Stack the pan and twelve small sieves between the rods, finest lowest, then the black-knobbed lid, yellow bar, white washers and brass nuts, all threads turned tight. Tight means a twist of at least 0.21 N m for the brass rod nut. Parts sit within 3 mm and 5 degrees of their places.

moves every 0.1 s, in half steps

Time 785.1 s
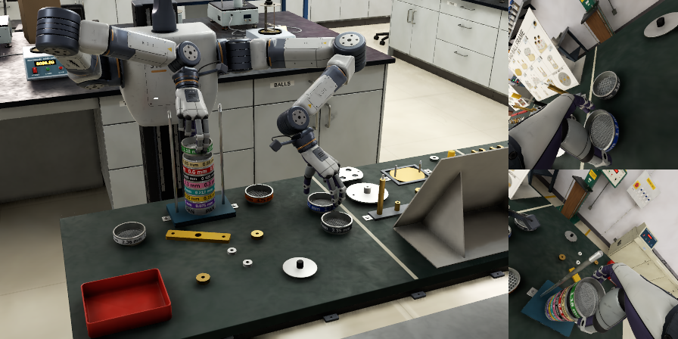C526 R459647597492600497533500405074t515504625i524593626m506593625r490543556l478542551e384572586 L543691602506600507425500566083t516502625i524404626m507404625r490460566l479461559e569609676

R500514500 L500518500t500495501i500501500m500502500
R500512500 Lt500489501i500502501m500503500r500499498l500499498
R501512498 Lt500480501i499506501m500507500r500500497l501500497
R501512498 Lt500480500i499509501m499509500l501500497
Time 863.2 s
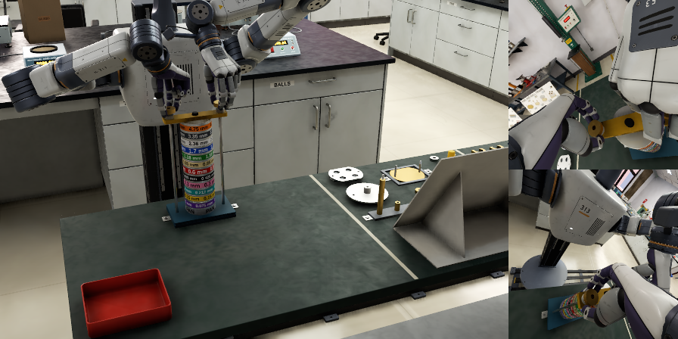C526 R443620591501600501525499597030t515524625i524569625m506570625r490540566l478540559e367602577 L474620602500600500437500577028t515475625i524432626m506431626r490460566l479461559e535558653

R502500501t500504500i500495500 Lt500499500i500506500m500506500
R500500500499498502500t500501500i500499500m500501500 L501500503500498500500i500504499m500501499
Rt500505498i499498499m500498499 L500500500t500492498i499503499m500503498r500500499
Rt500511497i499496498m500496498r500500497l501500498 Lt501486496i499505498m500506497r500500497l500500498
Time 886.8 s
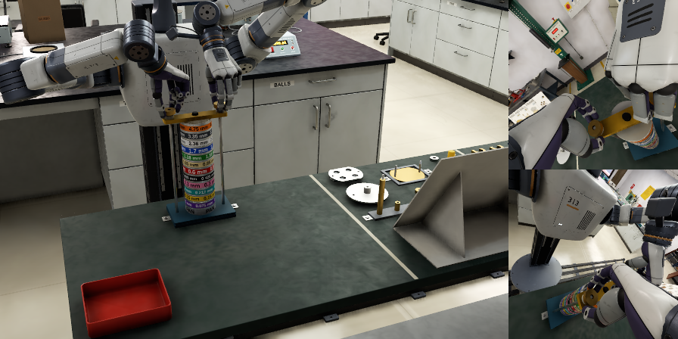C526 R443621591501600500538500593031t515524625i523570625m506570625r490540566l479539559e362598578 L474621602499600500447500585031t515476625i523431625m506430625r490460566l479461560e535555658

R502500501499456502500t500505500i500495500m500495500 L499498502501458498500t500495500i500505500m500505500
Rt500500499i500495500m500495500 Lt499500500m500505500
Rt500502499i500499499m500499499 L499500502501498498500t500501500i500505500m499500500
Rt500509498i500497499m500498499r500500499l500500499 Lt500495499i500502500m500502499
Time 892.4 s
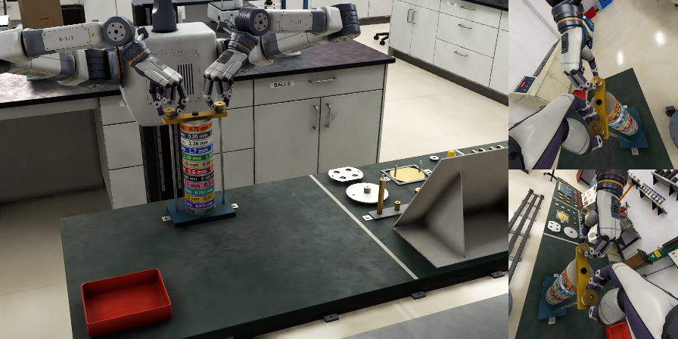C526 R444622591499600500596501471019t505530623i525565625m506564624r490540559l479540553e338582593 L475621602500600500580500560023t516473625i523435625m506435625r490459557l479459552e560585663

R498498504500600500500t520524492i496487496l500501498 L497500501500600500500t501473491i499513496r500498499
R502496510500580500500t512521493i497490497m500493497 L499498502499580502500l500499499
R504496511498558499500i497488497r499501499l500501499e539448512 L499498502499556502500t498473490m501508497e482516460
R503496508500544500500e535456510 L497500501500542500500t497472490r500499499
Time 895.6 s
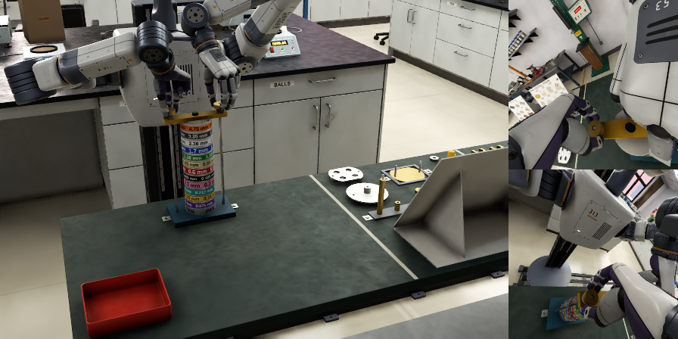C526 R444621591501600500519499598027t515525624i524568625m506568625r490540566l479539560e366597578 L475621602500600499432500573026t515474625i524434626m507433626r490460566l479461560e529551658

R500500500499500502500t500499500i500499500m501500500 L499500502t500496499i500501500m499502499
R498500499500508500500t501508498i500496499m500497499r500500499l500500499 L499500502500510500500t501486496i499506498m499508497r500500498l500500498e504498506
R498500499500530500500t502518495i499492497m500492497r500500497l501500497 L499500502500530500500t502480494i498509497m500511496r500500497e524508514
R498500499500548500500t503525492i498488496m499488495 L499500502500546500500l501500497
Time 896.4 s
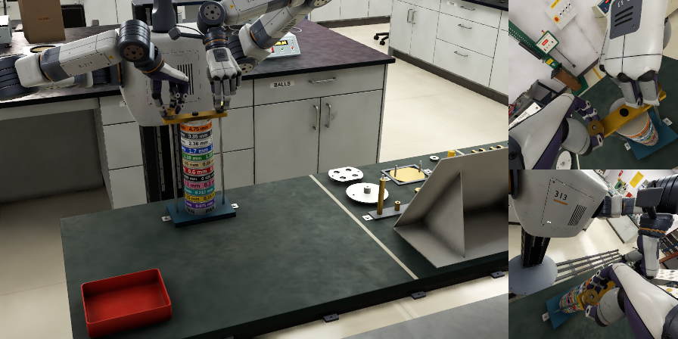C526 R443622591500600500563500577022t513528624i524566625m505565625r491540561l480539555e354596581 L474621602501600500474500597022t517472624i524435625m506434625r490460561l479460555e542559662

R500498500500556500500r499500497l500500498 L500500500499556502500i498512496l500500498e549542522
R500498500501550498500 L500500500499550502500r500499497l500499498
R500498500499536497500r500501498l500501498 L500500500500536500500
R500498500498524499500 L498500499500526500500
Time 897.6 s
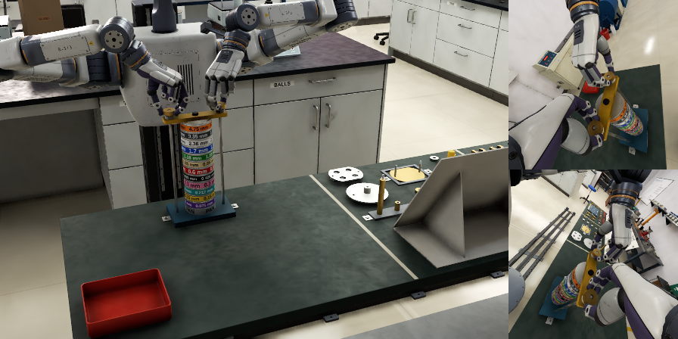C526 R444622591500600500600500508022t514528624i524566625m506565625r490542556l478542551e339588590 L474621602500600500552500585022t516472624i524436625m506434625r490457556l478459551e558578667

R500498500500556500500 L498498499500556500500
R500498500501556498500 L498500499500556500500
R500498500501556498500e499460520 L499500497499556502500
R500498500500552500500 L499498497499552502500
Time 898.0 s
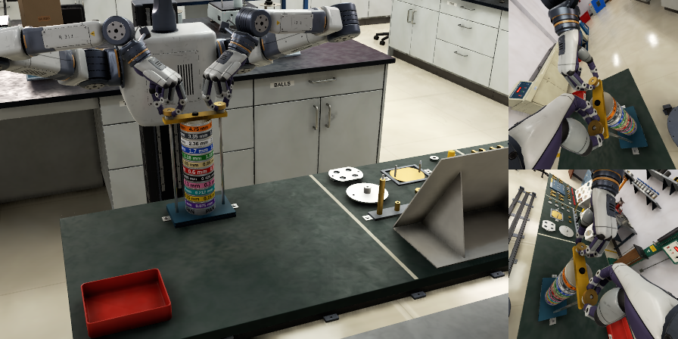C526 R443622591500600501595500468022t514528624i524566625m506565625r490542556l478542551e338581594 L475621602500600500581500558022t516472624i524436625m506435625r490457556l478459551e560585664

R500498500500536500500 L498498499500538500500t497475491i498510497m500511496
R500498500500524500500 L496500498500526500500
R500498500500520500500 L496500498500520500500
R500498500500520500500 L498498499500518500500
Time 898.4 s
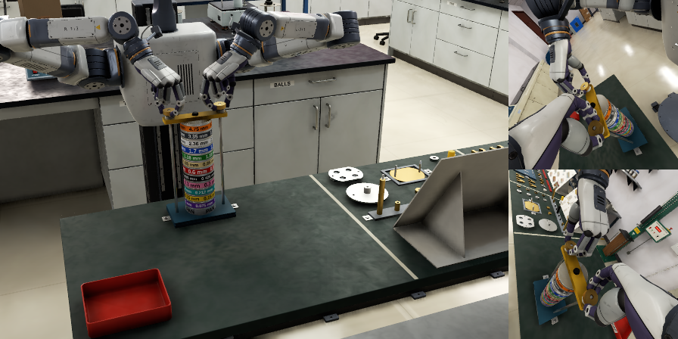C526 R443622591500600500586500449022t514528624i524565625m506565625r490542556l478542551e339577595 L475621602500600499592500539022t516473624i523436625m506435625r490457556l478459551e560589660

R500498500500518500500 L498498499502518501500e495502488
R500498500500518500500 L496500498502520501500
R500498500500520500500 L496500498500520500500
R500498500500520500500 L498498499500520500500
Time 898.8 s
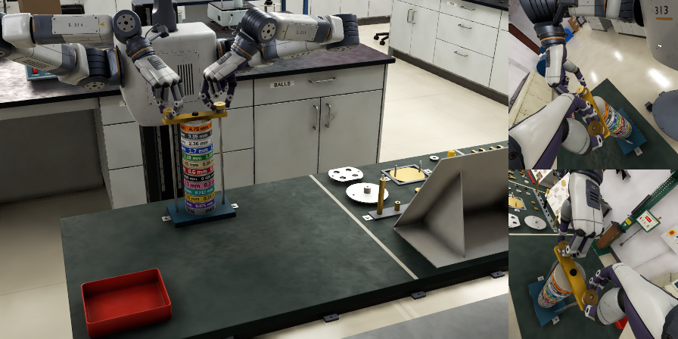C526 R443622591500600500578500437022t514528624i524565625m506565625r490542556l478542551e341574596 L475621602500600500596500526022t516473624i523436625m506435625r490457556l478459551e559590658

R500498500500518500500 L498498499500520500500
R500498500500518500500 L496500498500518500500t495474491m500510496
R500498500500518500500t508524492i497487496r499501500e514478507 L496500498500518500500
R500498500500524500500 L496498498501524498500
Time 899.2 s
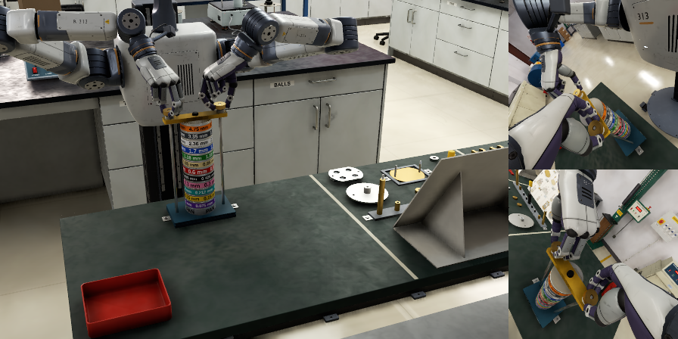C526 R443622591500600500569500428022t514528624i524565625m506565625r490542556l478542551e343571597 L475621602500600500599500513022t516472624i523436625m506435625r490457556l478459551e558591655

R500498500500538500500 L496500498501538498500
R500498500500546500500 L496500498500546500500e481508466
R500500500500500500500 L500500500500500500500
Lt490474490i499511496
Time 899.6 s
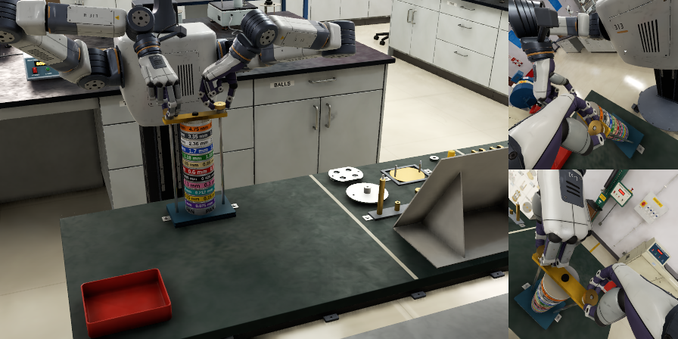C526 R444622591500600500555500417022t515528624i523566625m506565625r490543556l478542551e347567598 L475621602500600500600500497021t519472624i523435625m506435625r490457556l478459551e556592652

hold
hold
hold
R500500500500504500500 Lt491475491
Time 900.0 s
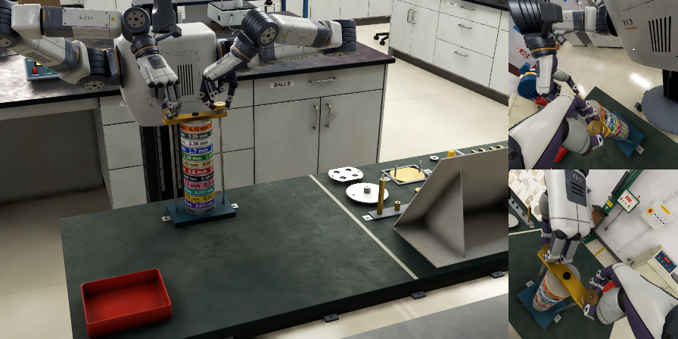C526 R443622591501600500559500419022t517528624i523566625m506565625r490543556l478542551e345568597 L475621602500600500600500502022t518472624i523436625m506435625r490457556l478459551e557592653

R500500500500520500500
R500498500502538501500e534464508
R501498498502548501500 Lt490475490
R501500498500550500500
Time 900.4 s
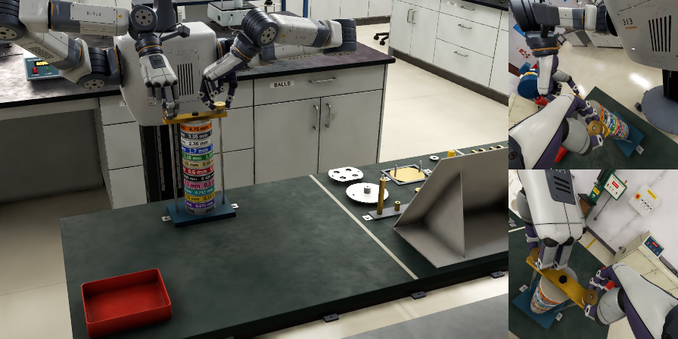C526 R443622591500600501540500408022t513528624i523566625m506565625r490543556l478542551e351563598 L475621603500600500600500502022t517472624i523436625m506435625r490457556l478459551e557592653

R500500500500552500500
R499500497502550501500
R499500497501538503500e540472513
R498500499500500500500t515524492 L498500499500500500500
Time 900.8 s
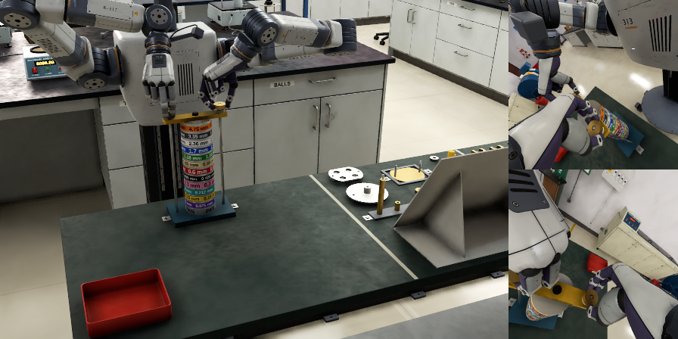C526 R443622591501600500509500400021t508529623i524564625m506566625r490543556l478542551e360557600 L475621603500600500600500502022t517472624i523436625m506435625r490457556l478459551e557592653

R498500499t517524492
hold
hold
Rt517525491
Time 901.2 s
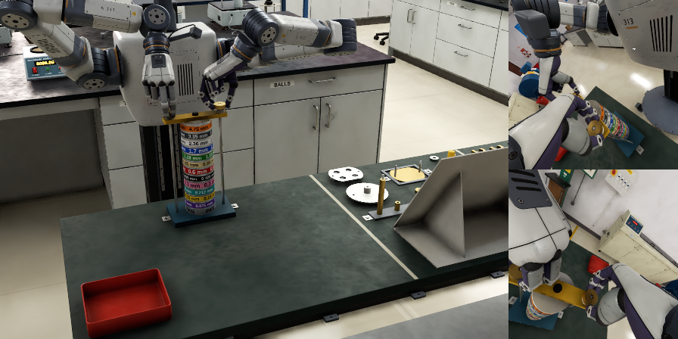C526 R443622591501600500516500401022t509528623i524565625m506566625r490543556l478542551e358558600 L475621603500600500600500503022t516472624i523436625m506435625r490457556l478459551e558592653

Rt514524492 Lt493476491i499509497
R500500500500510500500t508512497i499494498m500495498 L499500497500510500500t495488497i500505499m500505498
R500500500500520500500t500499500i500501500m500501500 L499500497500520500500t500501500i500499500m500499500
R501500498500528500500t500497500i500502500m500502500 L498500499501528498500t499502500i500498500m500497500
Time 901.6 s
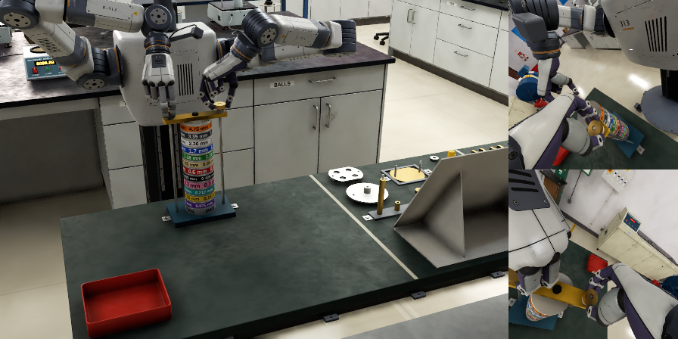C526 R443622591501600500510500400023t508528623i525566625m507567625r490543556l478542551e360557600 L475621602499600499600501497023t518473625i524435625m506434625r490457556l478459551e557593652

R501500498500530500500t501495500i499504500m500504500 L500500500501530498500t498504500i500496500m500495500
R500500500500528500500t504488500i500511500m500511500r500499502l500499502 L500500500500528500500t497511500i500488500m500488500r500501502l500501501
R500500500500524500500t506487500i499513500r501497504l500499503 L500502500502524501500t497512499r500501504l500501503
R500488500502516501500t505492501i500508500r500498506l501498506 L500488500501516498500t498508499m500493500r500503505l501502506e487492485
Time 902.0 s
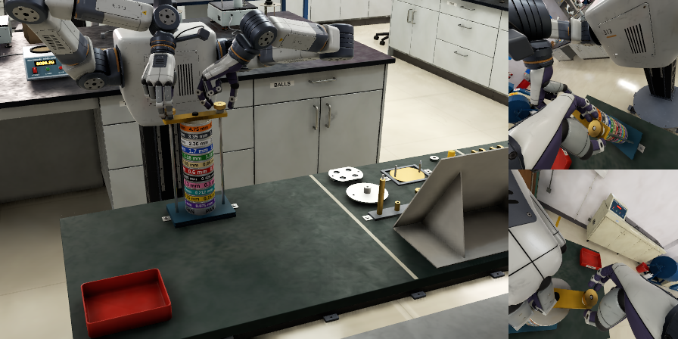C526 R443622591501600500490500401045t511517624i524576625m507576625r490541558l478541552e365554601 L475621602499600500597501477044t516483624i524425625m506423625r490458558l478459552e554595647

R500468500t503498501i500502500r500499504l501499503 L500468500501508498500t499502500r500501506e490482493
R487450496500500500500 L512448503500502500500l500500503e496476505
R468438489500496500500r500500502l500500502 L531440510r500499503l500500503e505478518
R440446477500490500500t501501500 L559446516t500499500r500500502l500500502e517486533
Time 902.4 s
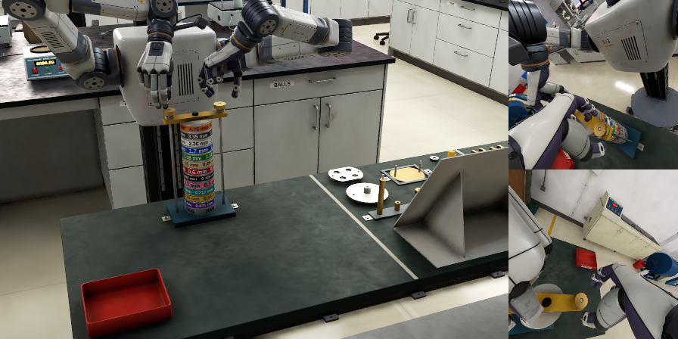C526 R440612590501600500488501401049t514515625i524578625m507578625r490540562l478540556e361553604 L478612603500600500597500474049t515485624i524422625m506421625r490459564l478460557e554590648

R417464466500484500500r500500502 L586466520e532502549
R404480460500482500500r500500502l500500502 L600480522r500501501l500500501e536508558
R404486460500484500500r500500502 L601486525r500501501
R420488468499488502500r500500502 L583488521
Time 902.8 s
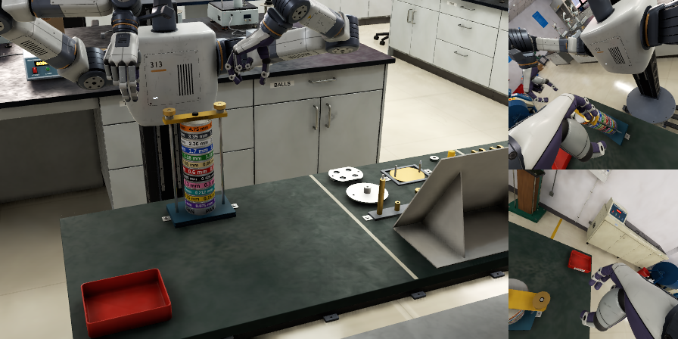C526 R422607582502600501500501400048t515515624i524578625m507578625r490540565l478540559e337563607 L497606608499600499597501474048t515485624i524422625m506421625r490460565l478461559e561592660

R440490477499490502500l501499501 L562490515
R465494485 L538496510
R487498494500498500500
L503500499
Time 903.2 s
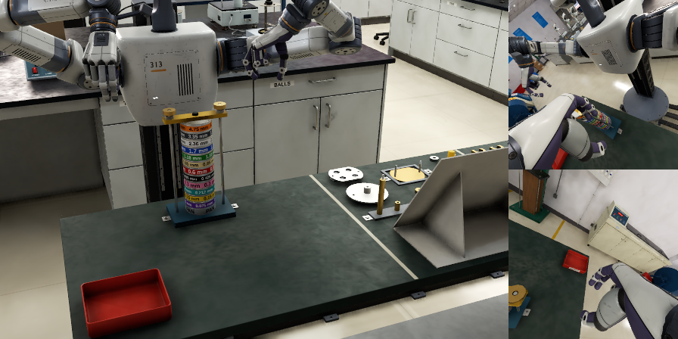C526 R413605579501600501505501400048t515515624i524578625m507578625r490540566l479539560e329569609 L506605610499600500597500474048t515485624i524422625m506421625r490460566l478461559e563593664

hold
R500500500
hold
hold
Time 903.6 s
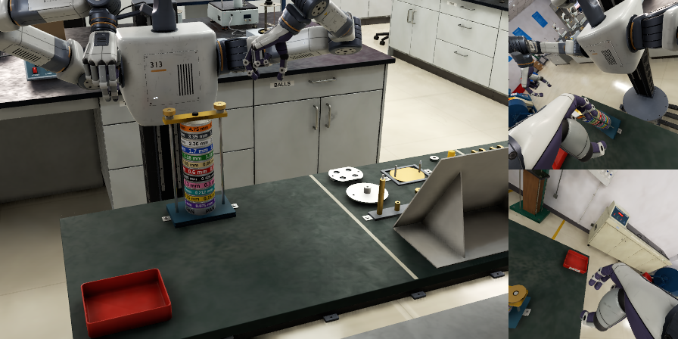C526 R413605579501600501505501400048t515515624i524578625m507578625r490540566l479539560e329569609 L506605610500600500597500474048t515485624i524422625m506421625r490460566l478461559e563593663

hold
hold
hold
hold
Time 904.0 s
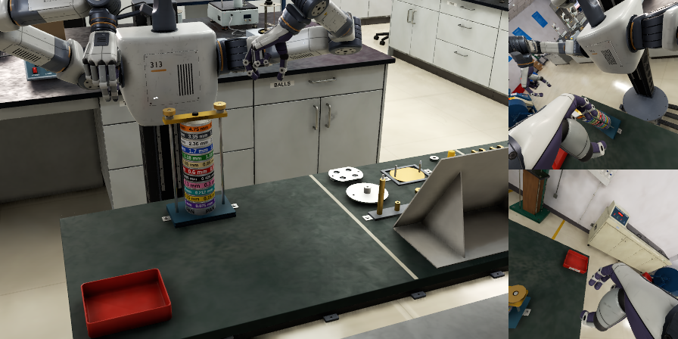C526 R413605579501600501505501400048t515515624i524578625m507578625r490540566l479539560e329569609 L506605610500600500597500474048t515485624i524422625m506421625r490460566l478461559e563593663

done
